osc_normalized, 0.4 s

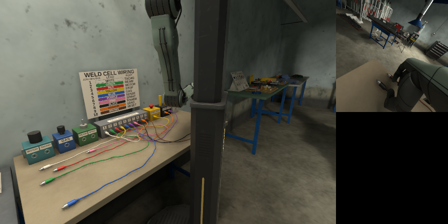R -54 -482 40, -2 -14 -99, -98 18 0, 12, tips 22 34 129, 24 79 131, 8 52 89, -13 48 79. Base. Camera -198 664 458, 36 -88 -30, -93 -37 -3

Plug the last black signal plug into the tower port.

[-0.046, -0.091, -0.092, -0.001, -0.001, 0.022, 0.78, 0.000, 0.000, 0.000, 0.000, 0.000, 0.000, 0.000, 0.000, 0.000, 0.000, 0.000, 0.000, 0.000, 0.000, 0.000]
